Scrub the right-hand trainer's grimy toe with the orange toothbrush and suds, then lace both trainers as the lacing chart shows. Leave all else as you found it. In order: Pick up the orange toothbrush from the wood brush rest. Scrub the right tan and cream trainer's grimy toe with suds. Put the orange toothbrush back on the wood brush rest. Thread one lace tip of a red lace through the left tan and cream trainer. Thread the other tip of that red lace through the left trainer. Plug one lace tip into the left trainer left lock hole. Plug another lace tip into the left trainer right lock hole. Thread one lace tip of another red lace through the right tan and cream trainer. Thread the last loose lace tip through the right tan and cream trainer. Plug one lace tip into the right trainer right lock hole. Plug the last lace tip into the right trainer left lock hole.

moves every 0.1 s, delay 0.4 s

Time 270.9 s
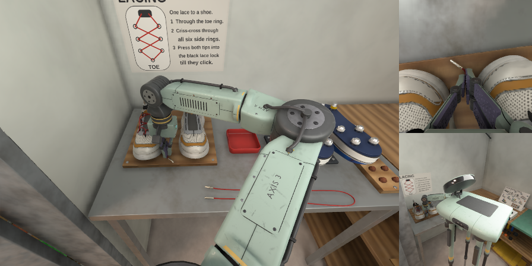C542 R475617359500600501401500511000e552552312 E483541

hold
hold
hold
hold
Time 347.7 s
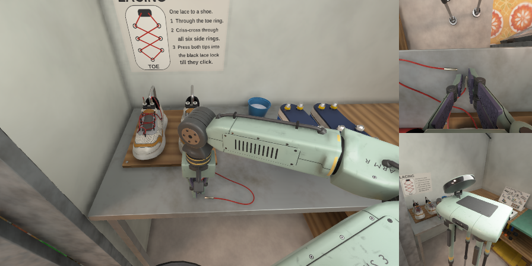C542 R504618321500600500400500500012e579547273 E483541

R499501505500456500500e502518509
R499501505500455500500e502517508
R500501504500456500500e501516507
R500501505500455500500e501516507
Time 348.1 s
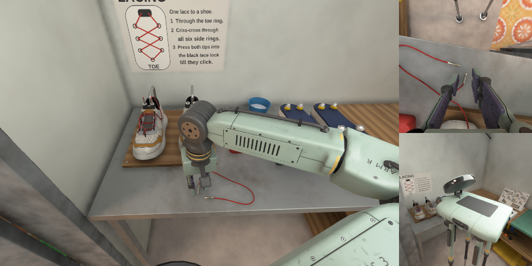C542 R504615322500600500404500473032e580549273 E483541

R500502505500456500500e501516507
R500501504500456500500e500515507
R500501504501455500500e499514506
R500501505501456500500e499514506
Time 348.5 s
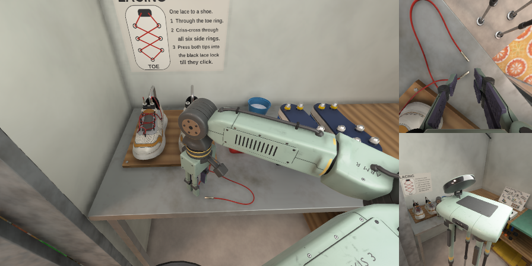C542 R503615324499600500440500420036e581557276 E483541

R499501505500456500500e499514507
R500501505500456499500e499512507
R500501504500456500500e498511506
R500501504500456500500e499508504
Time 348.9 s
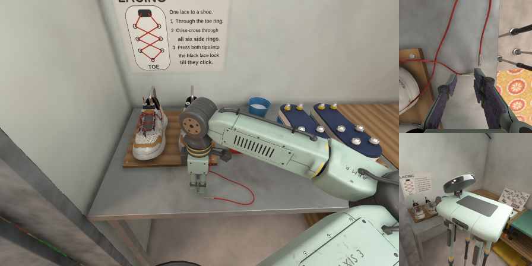C542 R503616326499600500502500400036e581563279 E483541

R500501505500455500500e499493501
R500501505501455500500e498492501
R500501504501456500500e499502502
R500501504500459500500e499509504
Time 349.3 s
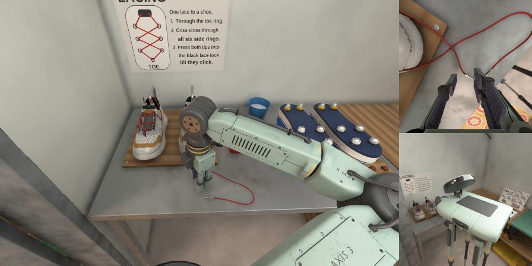C542 R503616328500600500556500417036e580569282 E483541

R500500503500474500500
R500500501
R500500500
hold
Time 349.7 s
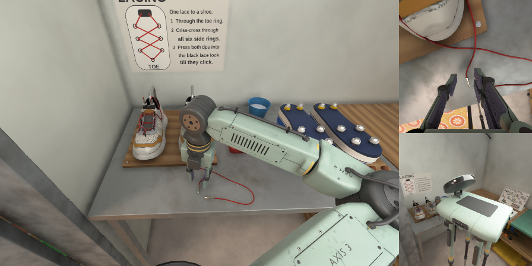C542 R503616330500600500597500477036e580568283 E483541

R500501500500502500482
R501501499500509500500
R501502497500516500500
R501503496500520500500
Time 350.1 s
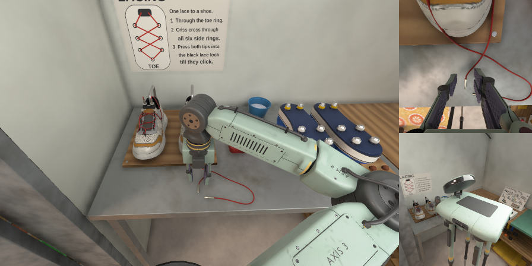C542 R503616331500600500600500500036e579570284 E483541

R501504497500519500500
R501505498500512500500
R500507499
R499508500e500500500
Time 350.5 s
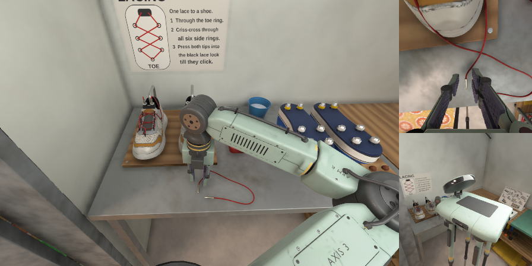C542 R503617330500600500599500488023e580570283 E483541

R500508500500500500482
R500505500
hold
hold
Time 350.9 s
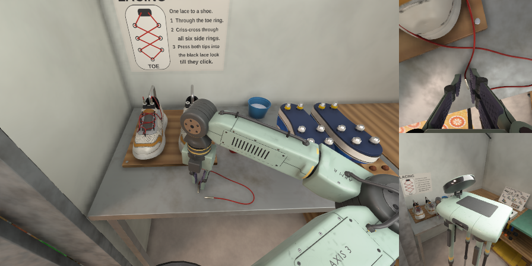C542 R504619329500600500595500469018e580570282 E483541

hold
R500501500
hold
hold
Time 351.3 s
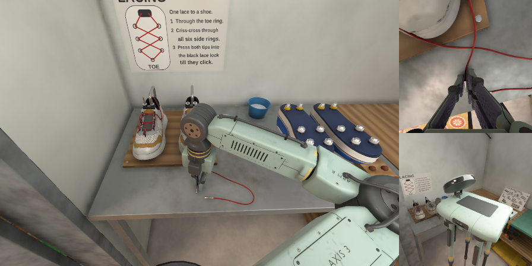C542 R504621329500600500595500469006e580571282 E483541

R500484503
R501466508500503500500
R506457521500512500500e493473507
R510458532499522500500e490460506
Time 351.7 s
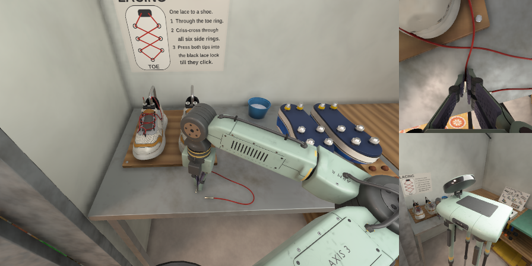C542 R504621329500600500595500469005e580571282 E483541

R512460540499527500500e487454506
R512461543501529500500e484461509
R510464545504531498500e482469512
R507466548506534497500e479476518
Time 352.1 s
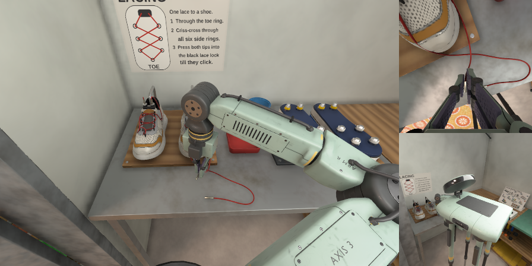C542 R505608335500600500591500458005e579564283 E483541

R501471550511536495500e477478520
R495479549516537493500e475476518
R489484548522537492500e475482519
R484489545525534493500e477498525
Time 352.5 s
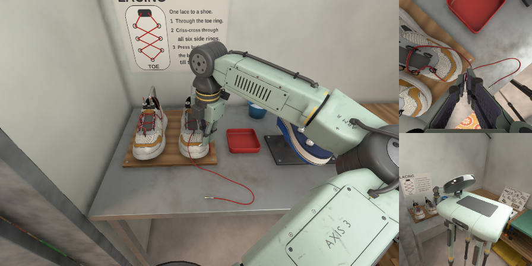C542 R510593351500600501569500427005e572548287 E483541

R478500533524525493500e481504523
R476510519520514493500e485507519
R484514510513506495500e492514515
R494514506506502498500e498516510
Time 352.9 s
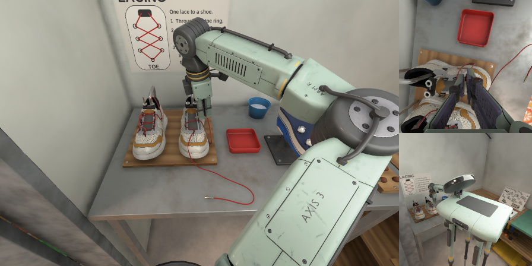C542 R507582374516596522516519403005e561539296 E483541

R500510503
hold
hold
hold
